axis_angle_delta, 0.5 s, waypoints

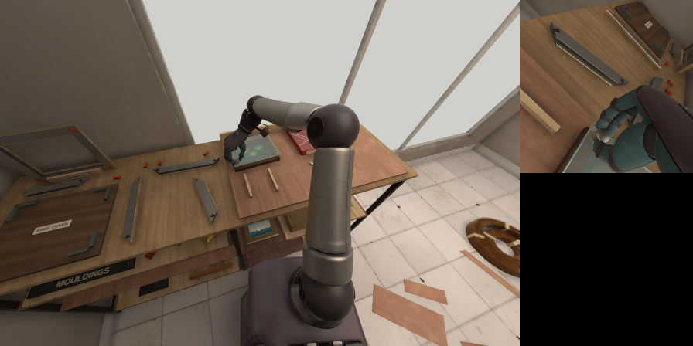R 543 223 71, 0 0 -100, -44 90 0, 11, tips 15 34 124, 24 61 125, 6 60 125, -10 43 56, -22 42 51. Base. Camera 19 150 609, 64 -3 -77, -5 -100 0

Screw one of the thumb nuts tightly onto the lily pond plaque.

position: 0.0 0.0 -0.3; rotation: 0.00 0.01 1.00 15.9; gripper: 0.0; thumb: 0.2 1.6 -0.6; index: -0.2 -1.0 -0.3; middle: 0.0 -0.7 -0.3; ring: 0.0 0.0 0.0; little: 0.1 -0.1 0.1
base: 0.0 0.0 0.0
